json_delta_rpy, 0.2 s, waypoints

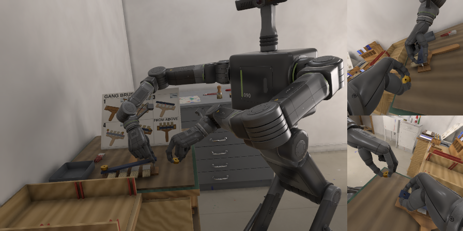R 449 -186 68, -36 20 -91, 48 88 0, 10, tips 15 30 124, 15 64 125, 7 45 62, -10 43 56, -22 42 51. L 393 -104 78, 28 -25 -93, -94 12 -31, 17, tips 15 -31 124, 24 -61 125, 6 -64 126, -10 -43 56, -22 -42 51. Base. Camera 822 660 473, -48 -84 -25, -85 52 -10

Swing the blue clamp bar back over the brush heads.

{"right": {"position": {"x": -1.2, "y": -0.1, "z": -3.9}, "grip": 0.00, "thumb": {"thumb_x": 0.9, "thumb_y": 10.1, "thumb_z": -2.4}, "index": {"index_x": 1.9, "index_y": -10.0, "index_z": -2.3}, "middle": {"middle_x": 0.0, "middle_y": -0.8, "middle_z": 0.6}, "ring": {"ring_x": -0.5, "ring_y": -0.5, "ring_z": 0.4}, "little": {"little_x": 0.7, "little_y": -0.9, "little_z": 0.8}}, "left": {"position": {"x": -0.1, "y": -0.2, "z": 0.1}, "grip": 0.02, "thumb": {"thumb_x": 0.5, "thumb_y": -17.7, "thumb_z": -5.9}, "index": {"index_x": -1.6, "index_y": 5.6, "index_z": -2.3}, "middle": {"middle_x": -0.3, "middle_y": 10.3, "middle_z": -4.2}, "ring": {"ring_x": -0.2, "ring_y": -0.3, "ring_z": -0.2}, "little": {"little_x": 0.4, "little_y": 0.0, "little_z": 0.0}}}
